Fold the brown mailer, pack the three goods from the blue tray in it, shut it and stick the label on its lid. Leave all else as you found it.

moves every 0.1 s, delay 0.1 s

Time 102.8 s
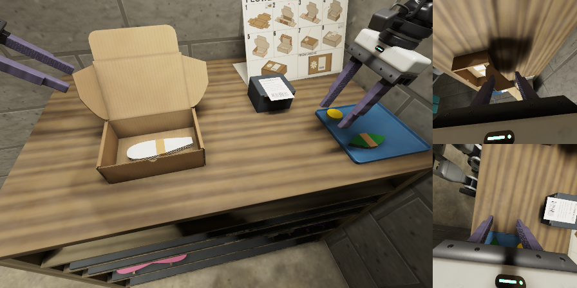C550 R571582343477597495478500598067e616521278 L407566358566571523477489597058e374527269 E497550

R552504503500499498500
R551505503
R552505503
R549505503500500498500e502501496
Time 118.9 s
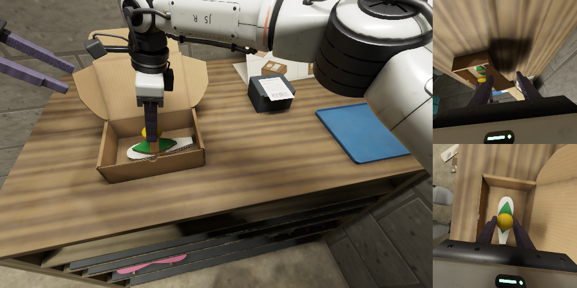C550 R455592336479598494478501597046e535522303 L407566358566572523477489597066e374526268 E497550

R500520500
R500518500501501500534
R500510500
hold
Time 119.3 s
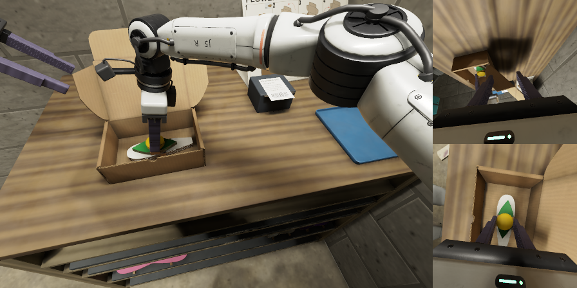C550 R455601336479598495478500598046e535526304 L407566358566572523477489597066e374526268 E497550

hold
hold
hold
R500502500 L502500501499501499500
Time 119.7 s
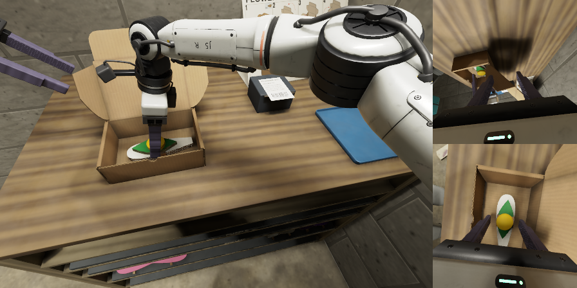C550 R455601336478598496479500598080e535526304 L407566358566572523477489597066e374526268 E497550

R500510500 L511502503496501494500
R500520501 L521504505493501489496
R500523501 L526504506493501487500
R500522500 L528502504495500487490
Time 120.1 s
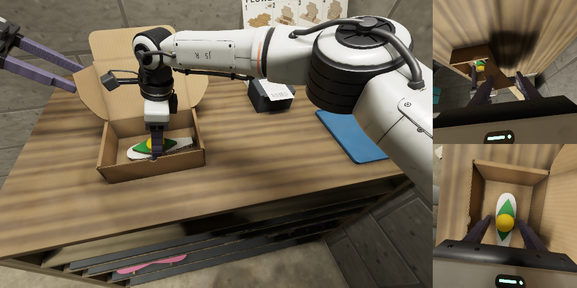C550 R455607337479598495479500598080e535529304 L413567360574565517478499598066e378528273 E497550

R501513500 L528499500498500488500e499517500
R501510500500500500500 L526497496500500490494e492517491
R500510499 L525497491502500491500e486514483
L527496485503501492493e484514480
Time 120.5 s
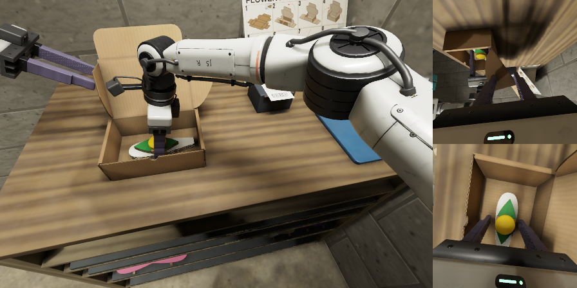C550 R455609338478598496479500598080e535531305 L424566359583552517477504597051e378534275 E497550

L525496481503501493500
L521496480504501494460
L517497486502502496460
L511498494500503498476
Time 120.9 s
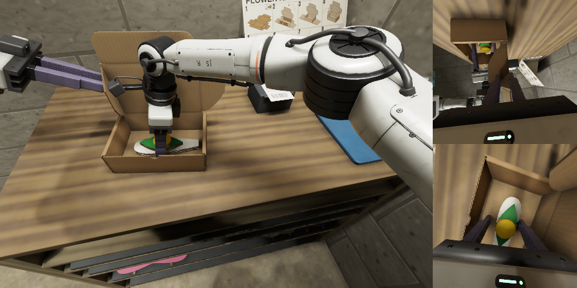C550 R456610338480598496479500598080e535531305 L430565353587544522475501597014e370540264 E497550

hold
L507503499500502500500
R496510498 L503503499
hold
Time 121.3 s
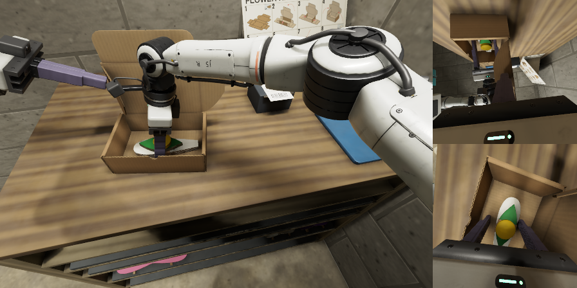C550 R456610337479598496479500598080e534531305 L432564351588542520477501597000e370540263 E497550

hold
hold
hold
L491501502500502505510
L480500505500503510535
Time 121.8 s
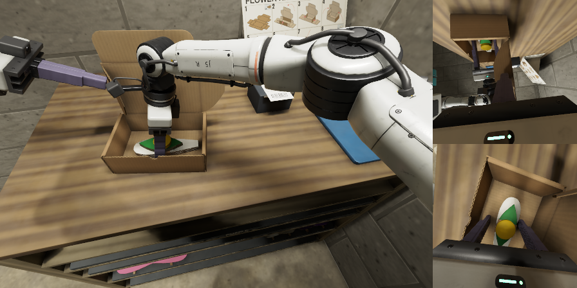C550 R456610337479598496479500598080e534532305 L432564351588543519478501598000e370540263 E497550

L476500513501503513500
L478503519501504514540
L479504522501504514540
L481503522502503514540
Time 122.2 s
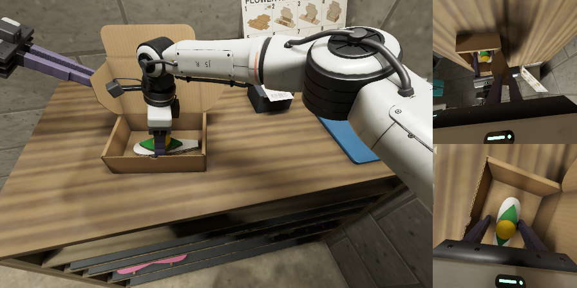C550 R455610337479598496479500598080e534532304 L422564357579559515484496599027e375536271 E497550

L488502514501502509528
L495502505
hold
hold
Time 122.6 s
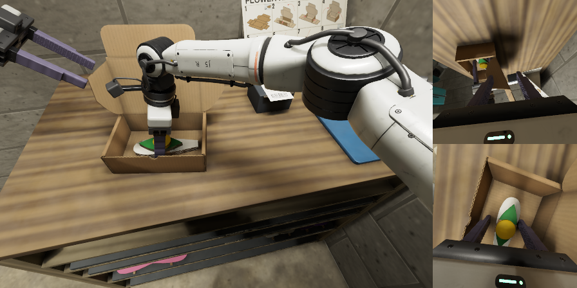C550 R455610337479598496479500598080e534531304 L418565361573567514487493599066e382531279 E497550

R497510498 L500501502
hold
L506502501499501498494
L517503500497503495500
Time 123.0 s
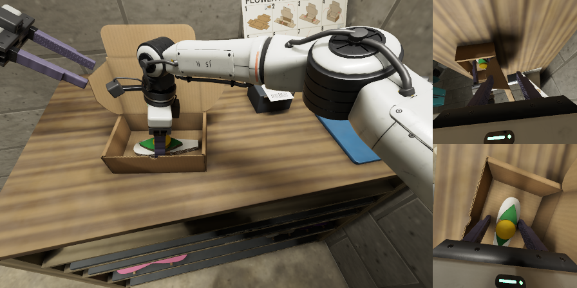C550 R455610337479598496479500598080e534531305 L419565361573566514487493599066e382531279 E497550

L525503500496504493490
L525502500497504492500
L524502499497503491494
L523501497497502490500
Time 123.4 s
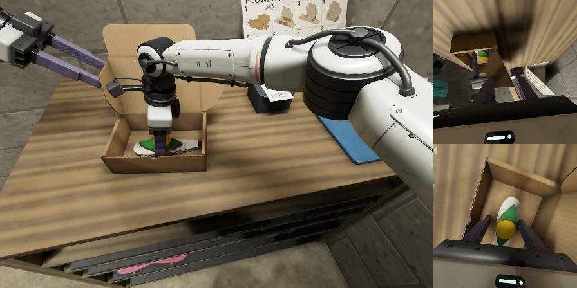C550 R455610337479598496479500598080e534531305 L429566361581559507493499600050e386534283 E497550

L523501496496502489494
L524500496496503488500
L519500497497503490500
L509500499
